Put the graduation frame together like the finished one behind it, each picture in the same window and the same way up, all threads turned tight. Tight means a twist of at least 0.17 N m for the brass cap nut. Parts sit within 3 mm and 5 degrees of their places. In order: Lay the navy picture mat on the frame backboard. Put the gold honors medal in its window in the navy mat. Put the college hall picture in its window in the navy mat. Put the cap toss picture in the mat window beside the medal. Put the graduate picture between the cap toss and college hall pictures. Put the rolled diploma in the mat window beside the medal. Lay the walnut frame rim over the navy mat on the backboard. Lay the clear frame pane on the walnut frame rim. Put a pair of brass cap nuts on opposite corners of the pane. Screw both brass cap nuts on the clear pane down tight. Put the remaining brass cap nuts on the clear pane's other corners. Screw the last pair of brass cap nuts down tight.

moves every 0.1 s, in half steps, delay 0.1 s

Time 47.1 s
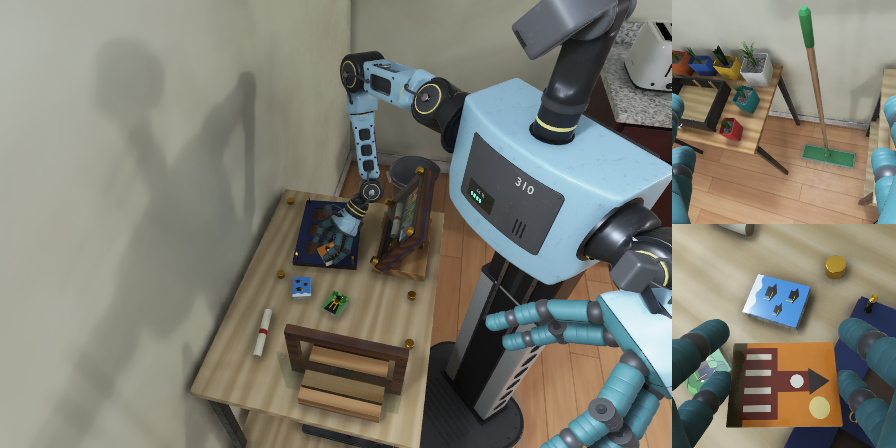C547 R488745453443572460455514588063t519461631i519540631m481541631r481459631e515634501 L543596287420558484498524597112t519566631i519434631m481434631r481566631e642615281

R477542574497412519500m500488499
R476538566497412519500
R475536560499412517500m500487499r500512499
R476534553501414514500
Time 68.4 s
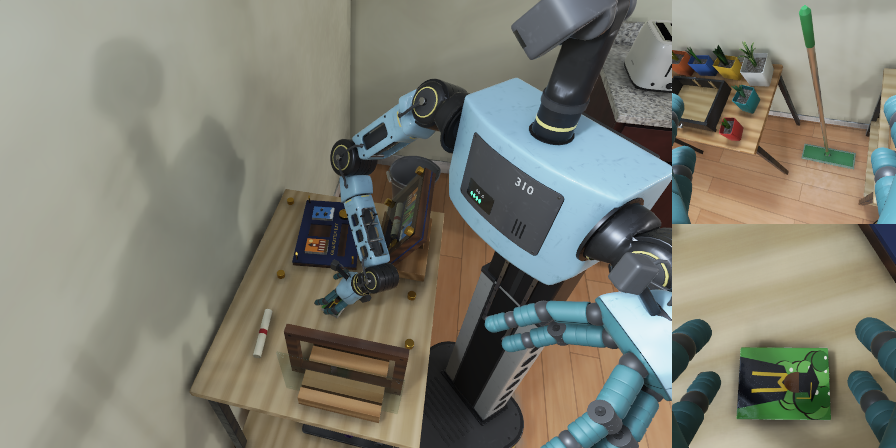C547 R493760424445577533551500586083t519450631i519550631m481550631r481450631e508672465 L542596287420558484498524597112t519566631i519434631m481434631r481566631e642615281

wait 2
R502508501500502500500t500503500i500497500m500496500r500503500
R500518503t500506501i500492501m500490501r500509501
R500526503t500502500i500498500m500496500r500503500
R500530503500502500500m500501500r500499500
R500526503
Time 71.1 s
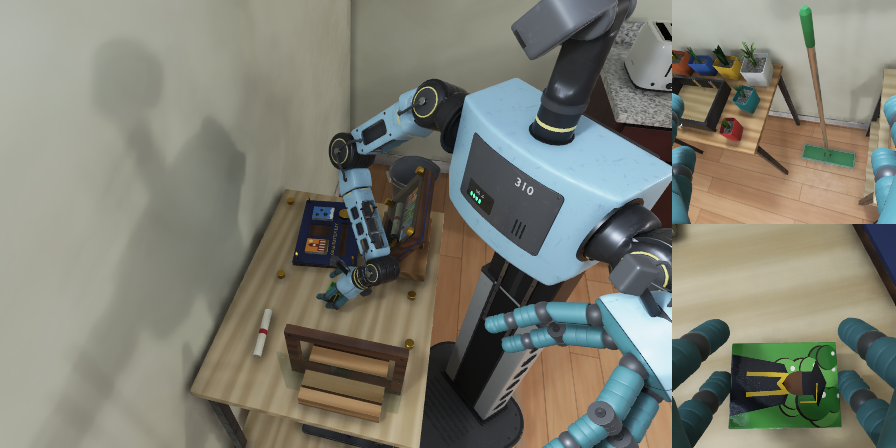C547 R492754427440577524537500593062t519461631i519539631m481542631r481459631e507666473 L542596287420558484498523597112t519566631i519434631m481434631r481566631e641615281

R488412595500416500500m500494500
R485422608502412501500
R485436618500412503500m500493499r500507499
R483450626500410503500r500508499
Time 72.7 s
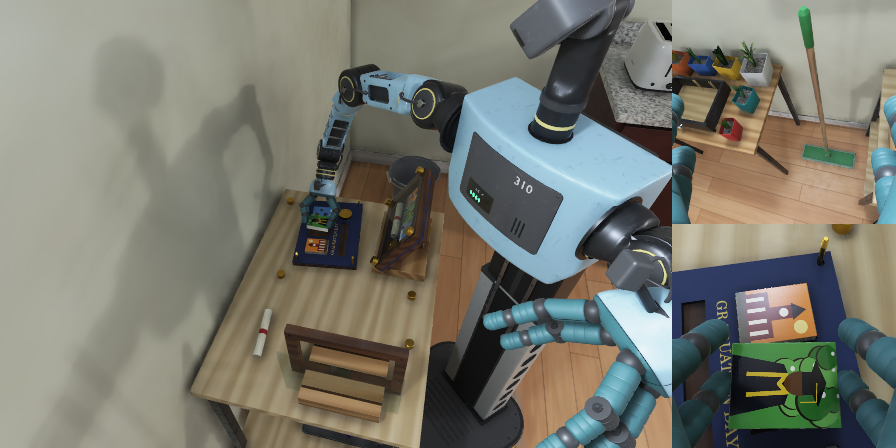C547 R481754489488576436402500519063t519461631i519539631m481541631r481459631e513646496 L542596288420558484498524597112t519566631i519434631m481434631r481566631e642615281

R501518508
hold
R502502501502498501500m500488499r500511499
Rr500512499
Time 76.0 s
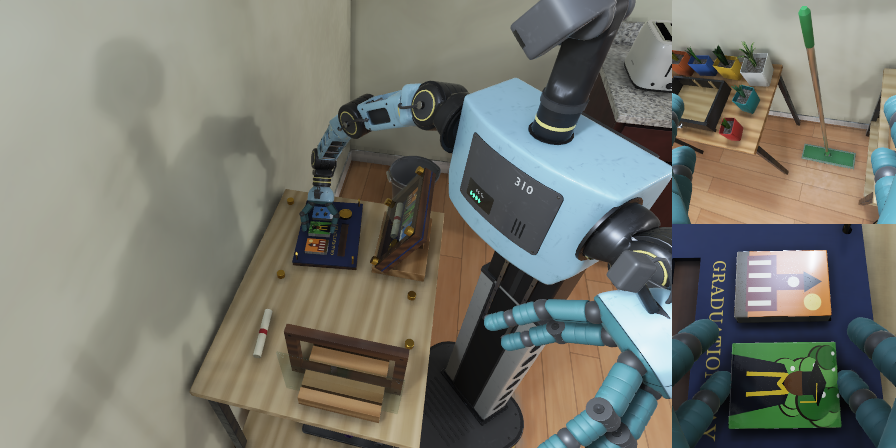C547 R481762490493577436401500512077t519453631i519546631m481541631r481459631e514658490 L542596287420558484498524597112t519566631i519434631m481434631r481566631e642615281

Rm500496501r500504500
Rm500497501r500503500
Rm500498500r500502500
Rm500499500r500501500
Rm500501500r500500501
Rr500499500
Rm500502500r500499500
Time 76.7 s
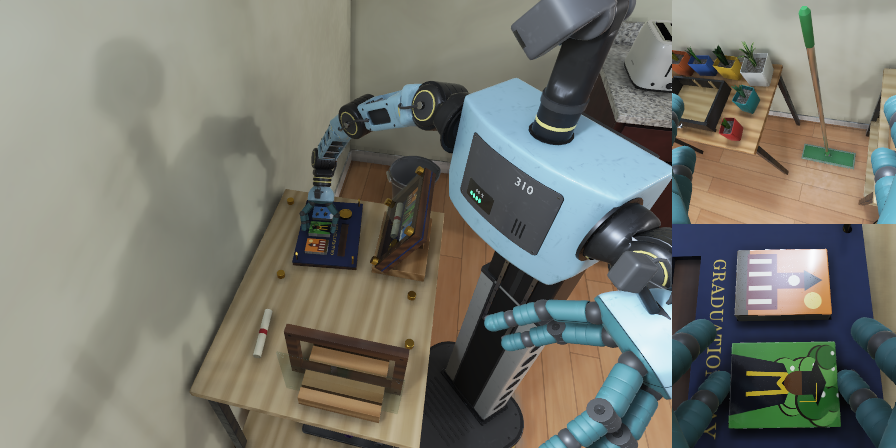C547 R481762490492577436401500512078t519453631i519547631m481542632r481457632e514658490 L542596287420558484498524597112t519566631i519434631m481434631r481566631e642615281

Rm500503500r500498500
Rm500504500r500497500
Rm500505500r500497500
Rm500505499r500497499
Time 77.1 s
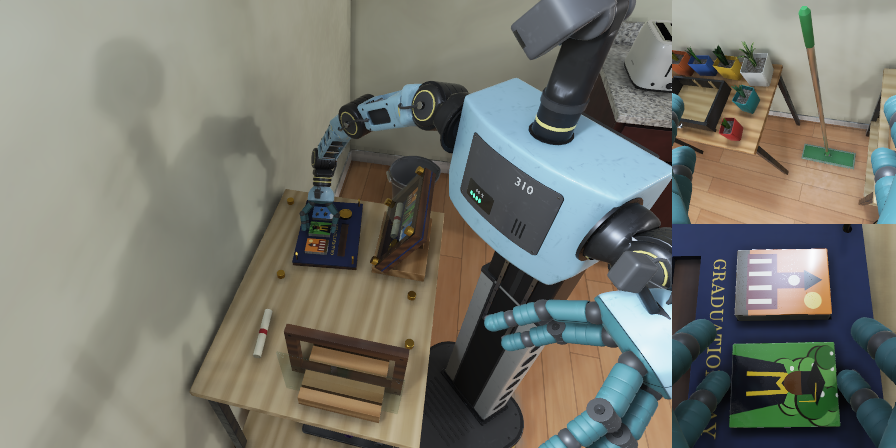C547 R482762490492577436401500512078t519453631i519547631m481543632r481455632e514658490 L542596287420558484498524597112t519566631i519434631m481434631r481566631e642615281

Rm500505499
Rm500504499
Rm500501500
hold
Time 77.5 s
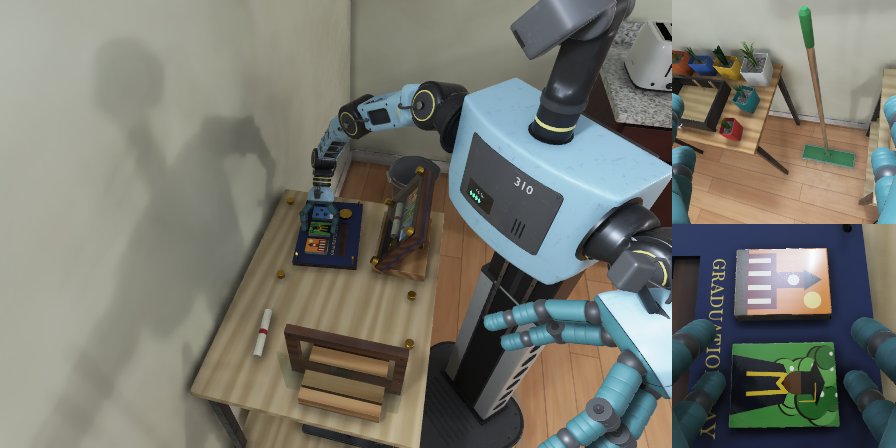C547 R481762490493577436401500512078t519453631i519547631m481548631r481453631e514658489 L542596287420558484498524597112t519566631i519434631m481434631r481566631e642615281

Rm500499500
hold
R503496500
R501480498
R500460494t500506500i500495500m500493500r500507500
R490442468t500512500i500488500m500487500r500513500
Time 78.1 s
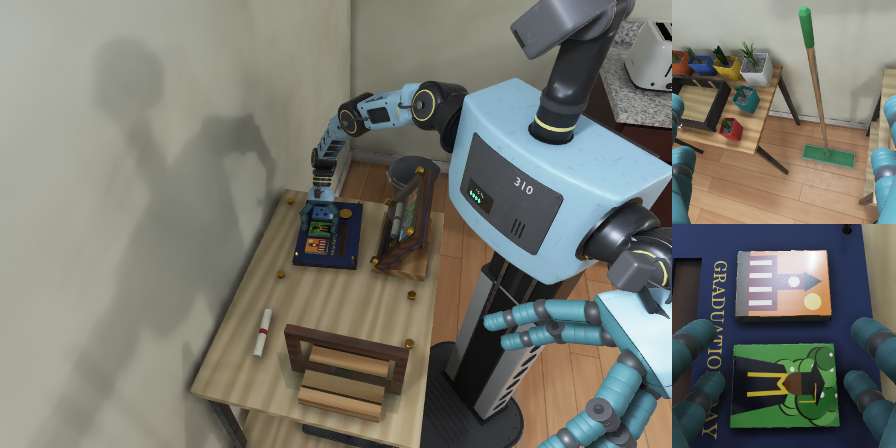C547 R481761490493577436401500512078t519453631i519547631m481547631r481453631e513657490 L542596287420558484498524597112t519566631i519434631m481434631r481566631e642615281

R477436437t500512500m500487500r500513500
R463442395t500512500i500489500m500488500r500512500
R450452367t500511500i500488500m500489500r500511500
R444464349t500502500i500496500m500496500r500504500
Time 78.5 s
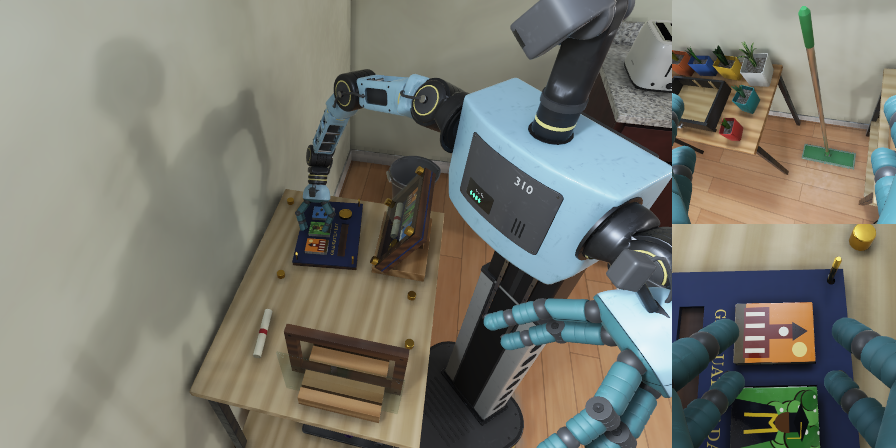C547 R477752477493577437401500512046t519470631i519533631m481531631r481469631e510641496 L542596287420558484498524597112t519566631i519434631m481434631r481566631e642615281

R441474340499498502500t500506499i500490498m500490498r500510498
R440484338t500501500i500498500m500499500r500501500
R439490339t500505499i500493499m500494499r500506499
R439496339t500500501i500500501m500501501r500499501
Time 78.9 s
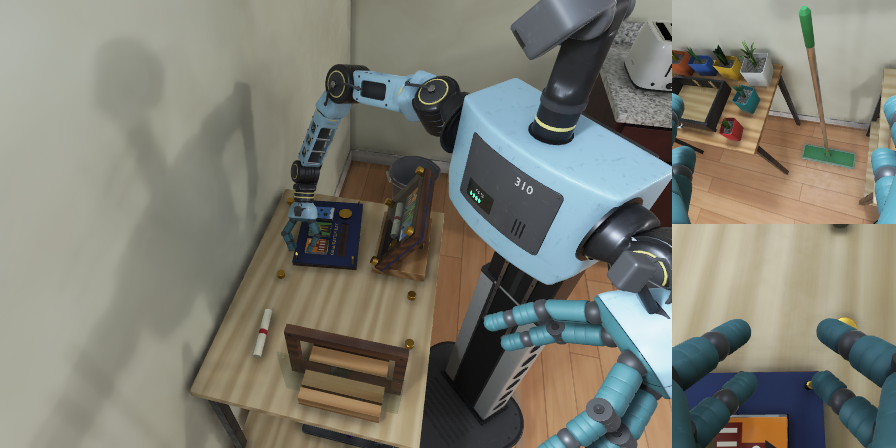C547 R467749452493577436401500511036t519474631i519526631m481526630r481474630e504638491 L542596287420558484498524597112t519566631i519434631m481434631r481566631e642615281

R439502339t500503499i500494499m500495499r500505499
R439506339t500499501i500501501m500501501r500499501
R441512340i500501500
R441518340
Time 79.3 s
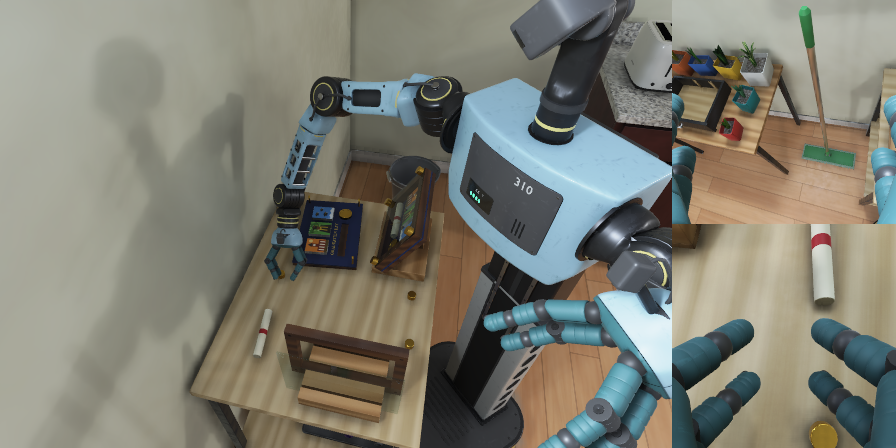C547 R457750428493577436401500511034t519474631i519525631m481525631r481476631e495641479 L542596287420558484498524597112t519566631i519434631m481434631r481566631e642615281

R442524342500500500500
R448532354r500499500
R453536372
R465534402
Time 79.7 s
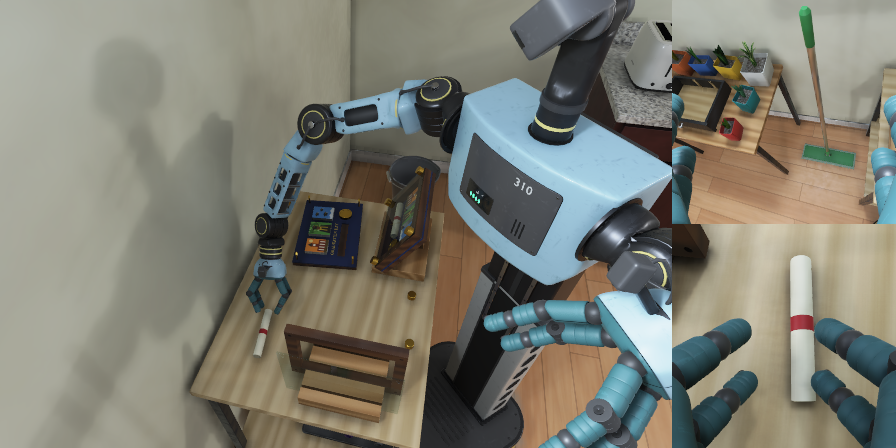C547 R448755404494577436401501511036t519474632i519526631m481526631r481474631e490649460 L542596287420558484498524597112t519566631i519434631m481434631r481566631e642615281

R477528434
R490518465
R497508485
hold
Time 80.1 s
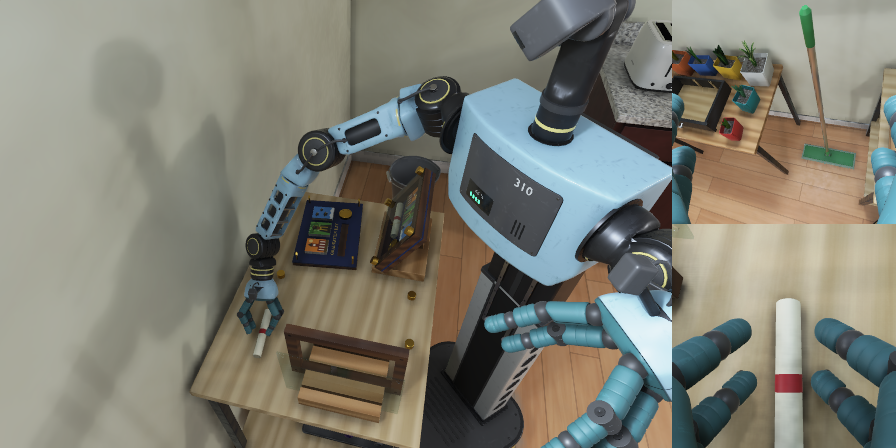C547 R445758396494577436401501511036t519474632i519526631m481526631r481474631e490654451 L542596287420558484498524597112t519566631i519434631m481434631r481566631e642615281

hold
hold
hold
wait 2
R502500504
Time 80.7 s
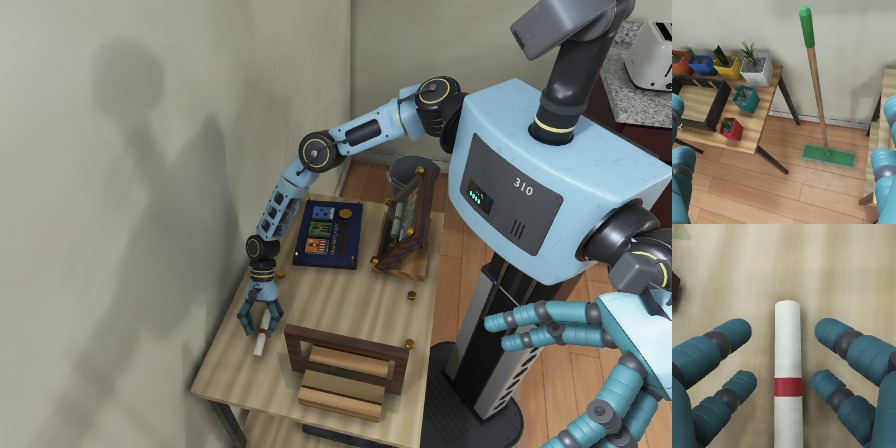C547 R445758396493577436401500511036t519474632i519526631m481526631r481474631e491655450 L542596287420558484498524597112t519566631i519434631m481434631r481566631e642615281

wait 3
R502498501
hold
hold
R500510503t500504499i500497499m500496499r500504499
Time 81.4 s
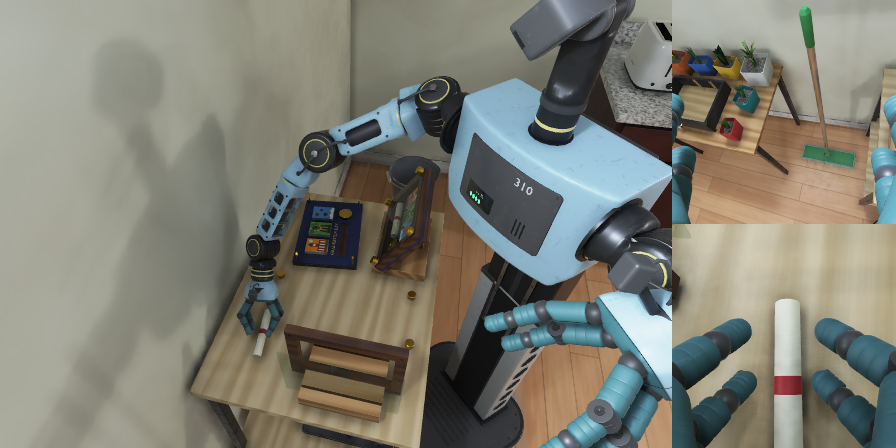C547 R445758396493577436401500511036t519474632i519526631m481526631r481474631e491655450 L542596287420558484498524597112t519566631i519434631m481434631r481566631e642615281

R500522503t500507498i500491498m500491498r500509498
R500532503t500503499i500497499m500496499r500503499
R500534503t500499501i500501501m500501501r500499501
R500528503t500498501r500497501
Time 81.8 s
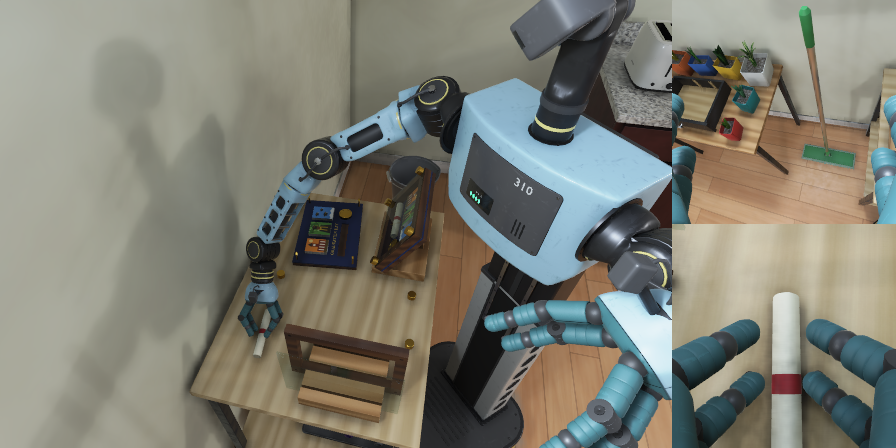C547 R445762396493577436401500511028t519478631i519521630m481521630r481479630e493660447 L542596287420558484498524597112t519566631i519434631m481434631r481566631e642615281

R500522503t500504501i500497501m500497501r500503501
R502514501t500505500m500495500
R502508501t500506500i500495500m500494500r500505500
R502504501t500504500i500495500r500505500
